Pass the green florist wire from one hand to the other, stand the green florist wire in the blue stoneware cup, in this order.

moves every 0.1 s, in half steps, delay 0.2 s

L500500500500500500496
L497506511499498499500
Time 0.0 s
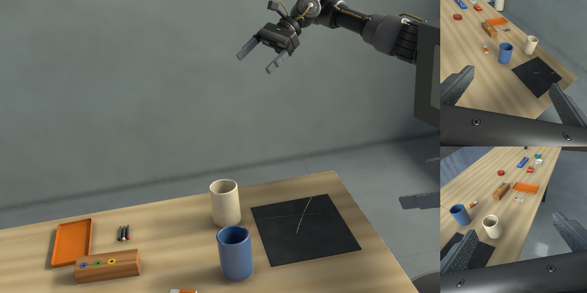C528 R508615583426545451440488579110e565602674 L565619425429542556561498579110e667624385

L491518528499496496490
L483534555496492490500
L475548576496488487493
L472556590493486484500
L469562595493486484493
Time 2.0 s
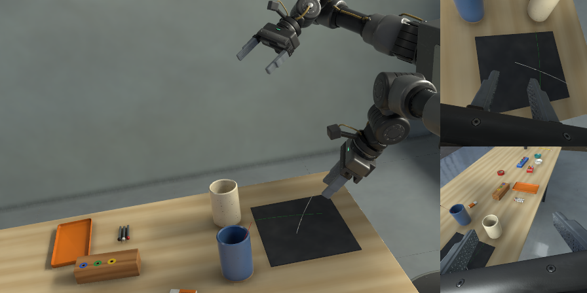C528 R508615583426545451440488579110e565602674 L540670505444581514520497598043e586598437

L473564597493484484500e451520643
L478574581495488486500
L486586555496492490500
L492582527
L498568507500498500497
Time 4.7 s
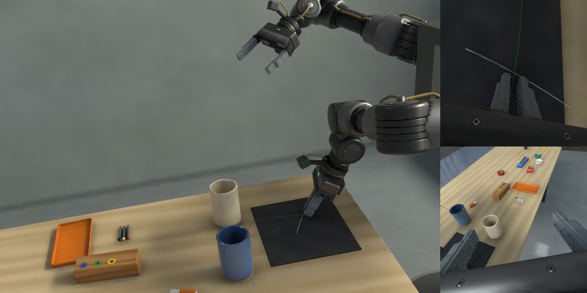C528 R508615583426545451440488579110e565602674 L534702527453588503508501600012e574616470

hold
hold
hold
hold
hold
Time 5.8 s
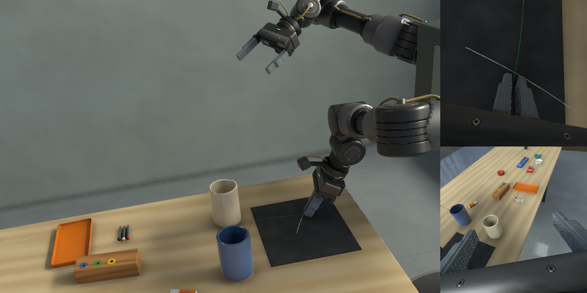C528 R508615583426545451440488579110e565602674 L534702527453588504507499600001e574616469

hold
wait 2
R499502493499500496497 L500478500
R498504483496500490491 L500454500
R495506472495500483500 L499426499499502501500
R494506464492500477493 L497410494500502503500
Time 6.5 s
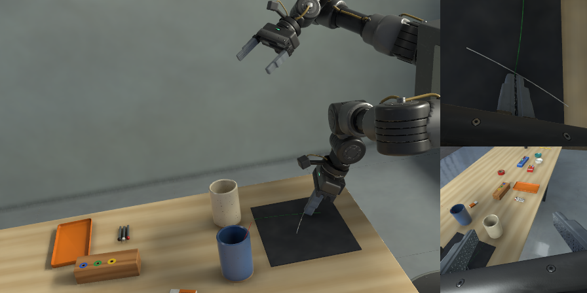C528 R508615582427547450440490579101e564601673 L534698527453588504508499600001e574613469

R493508457489500474500 L494392494500504506500e516408490
R493510455489502471493 L489386491498508510500e523392489
R493510452488502470500 L485384490497512517500e527398482
R493508452488500470492 L481392485498516521500e528424468
R491508450488500470500 L475416482498520527500
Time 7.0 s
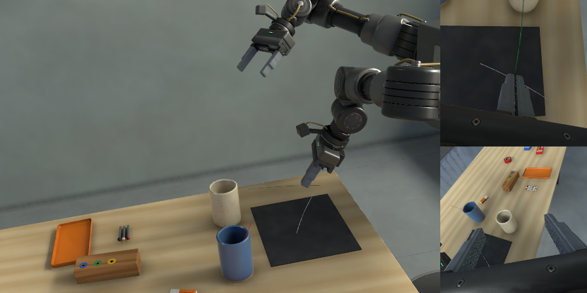C528 R506617572438557446440510580087e557597665 L532673526447585506513501599001e578593466

R491508450488500470493 L471442481498522532500
R491508450489500469500 L469468479496524534500
R491508450489500469493 L469478479496524534500
R491508450489500471500 L469482479498524532500
R493508452489502471493 L472482479499524534500
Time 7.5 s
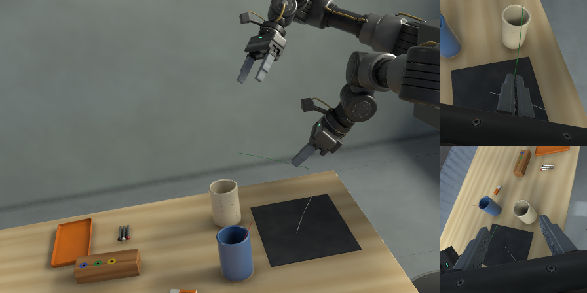C528 R504619560454566440446532578065e549596656 L525659521430570515529509595001e582588454

R493506452488502470500 L472482479498524535500
R494506450488500470493 L474482481498526535500
R493506449488500470500 L474480481496524534500
R493508452488500470492 L474480481498524532500
R493504452488500470500 L475480482499524534500
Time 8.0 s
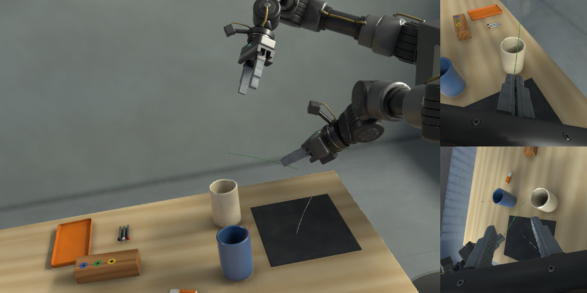C528 R502621548471569434457552574051e543596646 L518655517418548529544522587001e586599436

R493504455489500471495 L476480481498526535500
R494504456489500474500 L479482481496524534500
R494504462492502477500 L479482481498522532500e527552458
R496504473493502481500e491502479 L483486488499518525500
R496500482495500489500 L487488493500512517500
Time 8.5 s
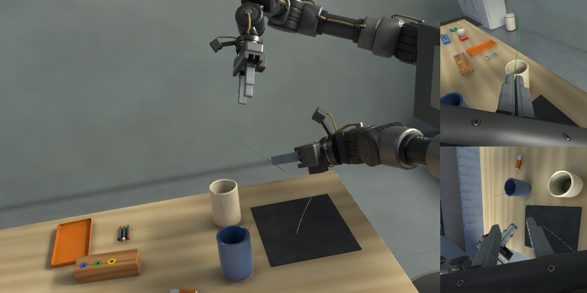C528 R501623537487568428471566569038e538598637 L513651512414527544552537577001e593614421

L496492498500508508500
R500500497499500499497
R500500500500500500497 L500500500501502501500
L500500500501500501500
hold
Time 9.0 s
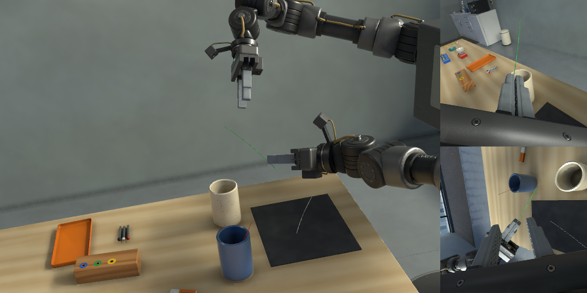C528 R500623535490567427475570567036e538598635 L511649511415520550553541574001e595617419

hold
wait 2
R496506501496498496500
R489512503492496488500
R479522507486492480500
R473528506484488474500
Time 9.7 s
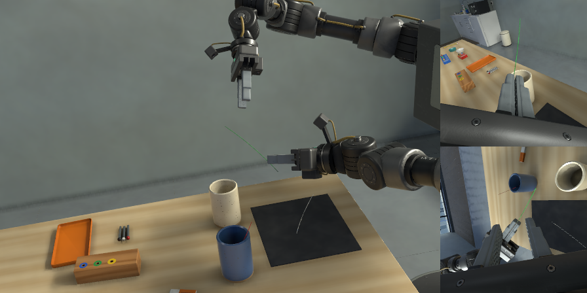C528 R500623535492567426475571566035e537599635 L511649511415520549553541574001e595617419

R469532508482486470500
R469532505482484470497
R470536498481486471500
R476540487482488473500
R491540467488492481497
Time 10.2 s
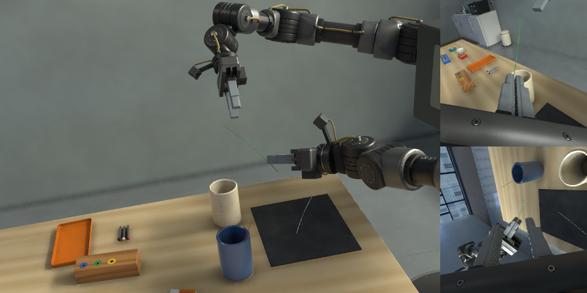C528 R493630537514555418486583554032e534606629 L511649511415520549553541574001e595617419

R504536452
R513530449499498499497
R512522461
R508512476500500500497
hold
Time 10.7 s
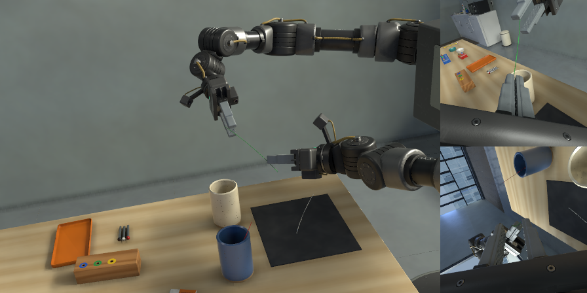C528 R492639527524547415493588547026e531612621 L511649511415520549553541574001e595617419

hold
R501500501500500500497
hold
R500500500500500500497
hold
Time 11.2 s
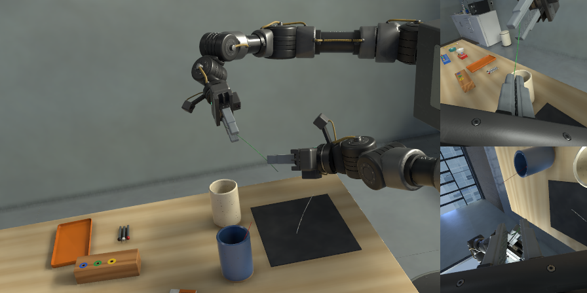C528 R493640526524547415493588547020e531613620 L511649511415520550553541574001e595617419

R500498500500500500497
hold
R501500501500500500497
R500500500
R500500500500500500497
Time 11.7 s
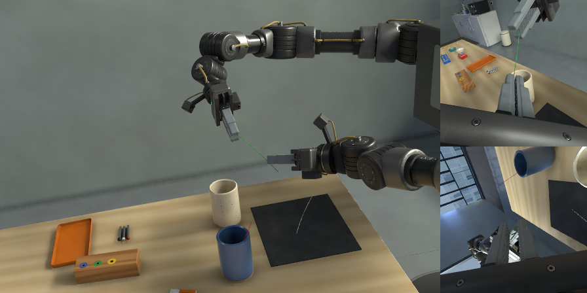C528 R493640526524547415493588547011e531612620 L511649511415520549553541574001e595617419

hold
R501500499500500500497
hold
hold
R500500500
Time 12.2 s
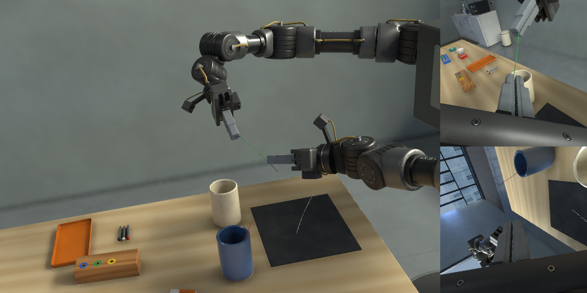C528 R493640526524547415493588547001e531613620 L511649511415520549553541574001e595617419

hold
hold
L500500500500500500521
hold
hold
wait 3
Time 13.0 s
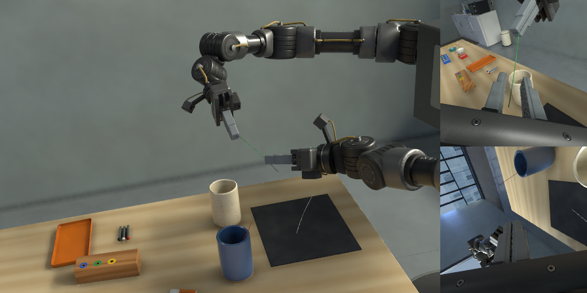C528 R493640526524547415493588547001e531613620 L511649511415520549553541574022e595617419

L510498496
L526494487
L545488471500500500503
L563482456
R502498496503500503500 L574478441500500500511
R500496486505500509500 L577474430
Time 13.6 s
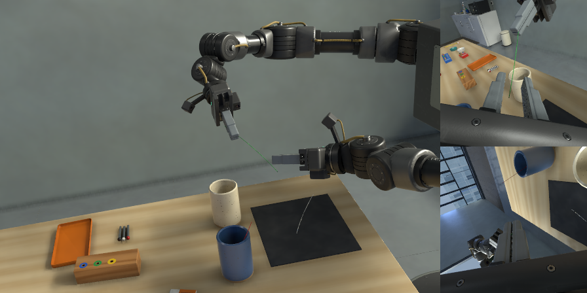C528 R492640526524547415493588547001e531613620 L518647506415520549553541574025e601616413

R498494472512498516500 L568474424500500500510e585474436
R498494458519496523500 L561474425e589476437
R497492448522496529500 L550478436500500500504e579482450
R496492443523496530500 L538484450
R493490443525496532500 L525492471
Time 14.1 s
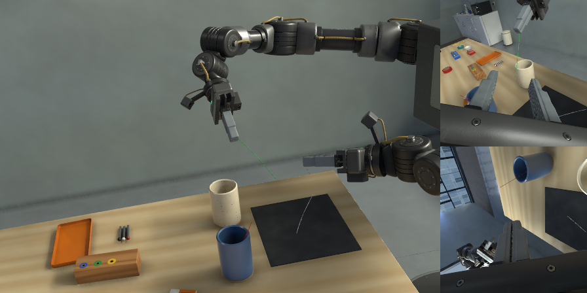C528 R492639519518559421480581556001e531605612 L534641489415520549552541574050e620612398

R491490445525496532500
R491490445525496535500
R493490446525496532500
R493488446526496533500
R494488445525496532500
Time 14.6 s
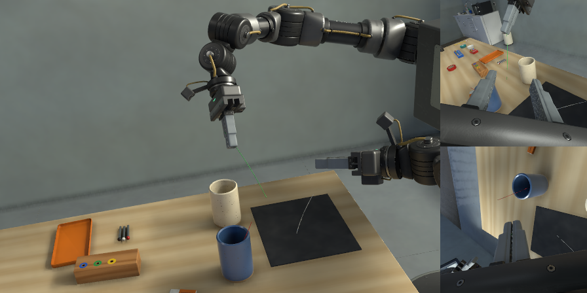C528 R490637505503576435459560569001e533592594 L537640486415520549553541574050e625611395

R493488443523496533500
R491488445523496533500
R491486445525496535500
R491486445526496533500
R493490446525498532500
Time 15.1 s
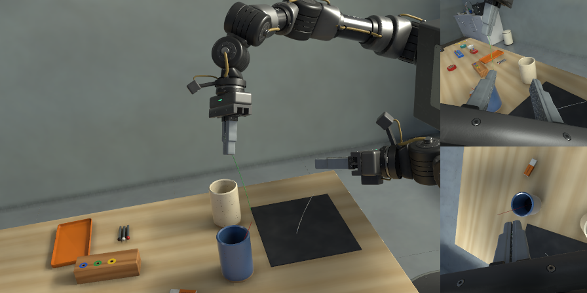C528 R488634492483586452444532576001e542583572 L537640486415520549553541574050e625611395

R494498450522498529500
R495514463516498523500
R496528482
R496530496
R499518501
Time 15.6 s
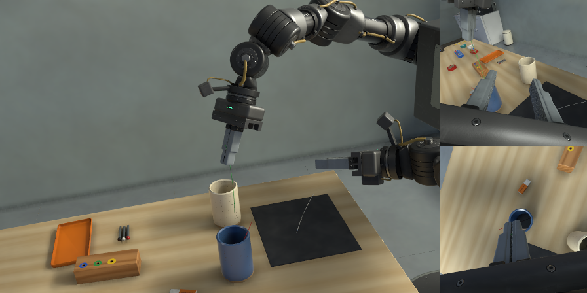C528 R487635482466587465438507578001e552583553 L538640485415520549553541574050e625611395

hold
hold
R500498500
R499504501
R498520504
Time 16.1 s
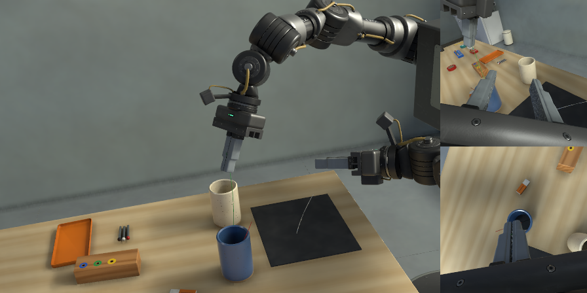C528 R487637482466587465438507578001e551584554 L538640486415520549553541574050e625611395

R500542503497500500500
R503564503496502501500
R503580506494502500500
R503586506493502501500
R503586506493502501500
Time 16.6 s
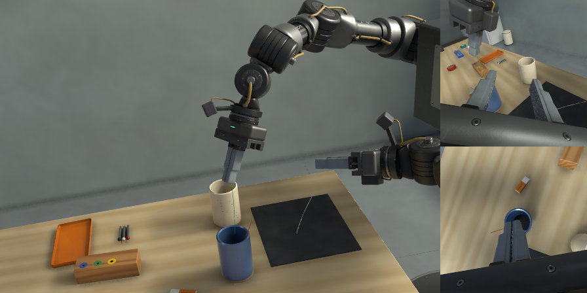C528 R487648482465586463439509579001e545589560 L538640486415520549553541574050e625611395

R503578503
R503564503497502500500
R501546501497500500500
R501530501
R500516503
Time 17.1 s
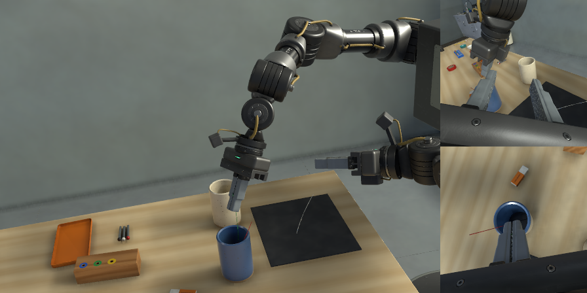C528 R487665483464585461440511579001e539599566 L537640486415520549553541574050e625611395

hold
R500502500
hold
hold
R500502500500500500521
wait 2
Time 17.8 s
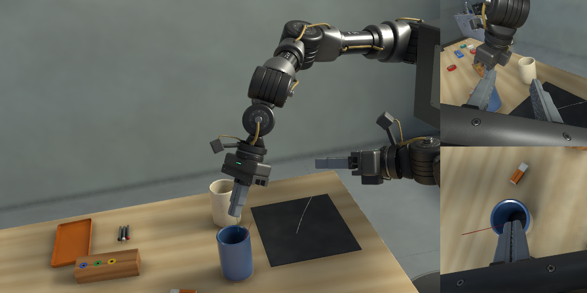C528 R487667484464584460440512579001e538600566 L538640486415520549553541574050e625611395

hold
hold
hold
R503488503
R508470509
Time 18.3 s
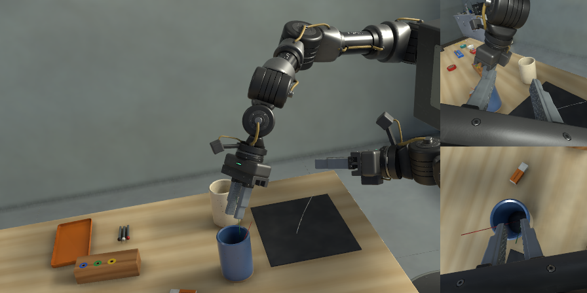C528 R487668484464584460440512579022e538600566 L538640486415520549553541574050e625611395

R518444519500500500503
R529422530
R538418546500500500513
R551430559
R551452559501500499506
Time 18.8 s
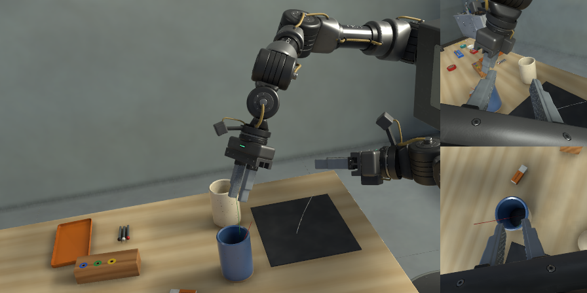C528 R492654489464584460440512579035e538591574 L537640486415520549553541574050e625611395

R543470548e501466557
R526484530
R514494514
R504498504500500500500
hold
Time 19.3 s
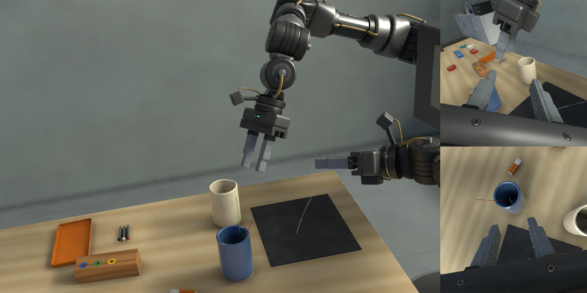C528 R501647499464584460440512579041e538584586 L538640486415520549553541574050e625611395

L500500500
R500500500
hold
hold
hold
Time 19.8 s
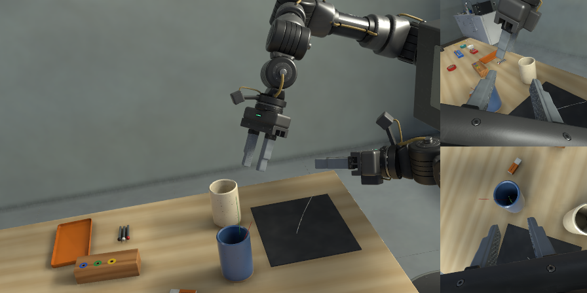C528 R501647499464584460440512579041e538584586 L537640486415520549553541574050e625611395

hold
hold
hold
hold
hold
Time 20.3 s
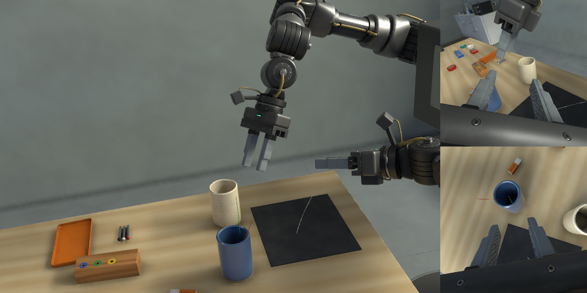C528 R501647499464584460440512579041e538584586 L537640486415520549553541574050e626611395

done
